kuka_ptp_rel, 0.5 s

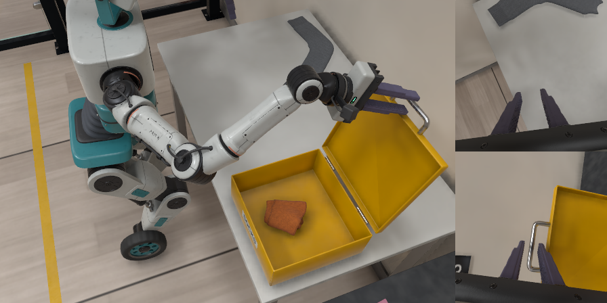R joints 106 67 -67 73 -110 59 -82, 659 -550 426, 93 -13 -34, -35 -3 -94, 30. L joints 119 56 -111 104 -80 80 -147, 498 281 123, 20 -4 -98, -21 -98 0, 42. Torso joints 261. Base. Camera 110 -1053 1107, 16 57 -81, 96 -27 0

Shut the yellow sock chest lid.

R: PTP_REL {A1 -1.21, A2 -2.96, A3 -0.30, A4 -4.99, A5 0.00, A6 -2.56, A7 -1.95}
L: PTP_REL {A1 -0.09, A2 -0.06, A3 -0.03, A4 -0.08, A5 -0.03, A6 -0.07, A7 -0.02}
